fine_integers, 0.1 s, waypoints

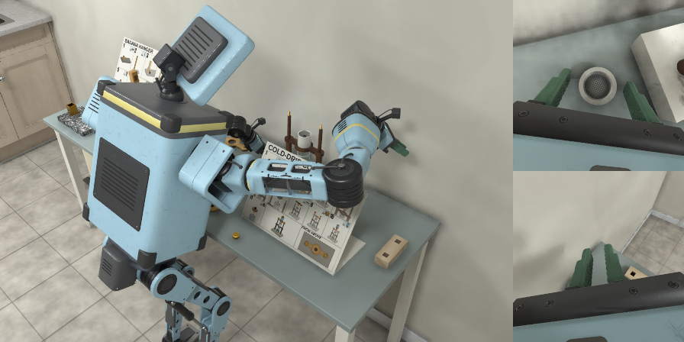R 550 -532 351, 56 -53 -64, -69 -72 0, 19. L 610 84 20, 56 -32 -77, -50 -87 0, 80. Base. Camera -627 -1024 1207, 57 55 -61, 68 -74 -3
55038,-53172,35084,24008,-9653,11309,1918,61009,8438,1982,27047,-7186,9800,8034,0,0,0

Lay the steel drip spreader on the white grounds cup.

55065,-53116,35083,24077,-9617,11308,1918,61012,8446,1980,27105,-7065,9824,8034,17,10,0
